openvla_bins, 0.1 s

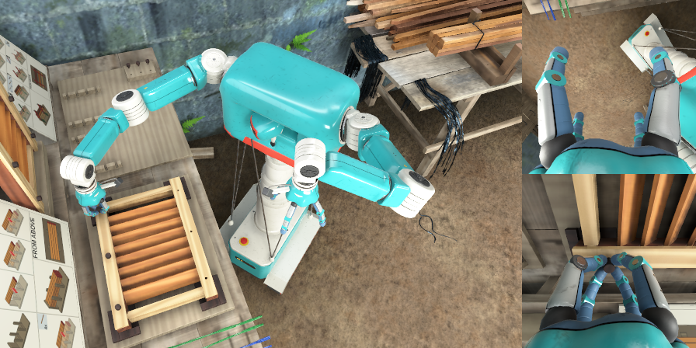R -519 110 1311, -5 58 81, -41 73 -55, 12, tips 0 -13 123, 13 0 124, 0 13 123, -13 0 123. L 94 91 1066, -6 58 81, -86 -45 26, 126, tips 0 73 123, 73 0 123, 0 -73 123, -73 0 123. Base. Camera 1253, 6 -58 -81

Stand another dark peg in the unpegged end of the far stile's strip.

128 128 128 128 128 128 35 128 128 128 129 128 128 128 129 128 127 128 128 128 128 128 128 128 128 255 128 128 128 128 128 128 128 128 128 128 128 128 128 128 128
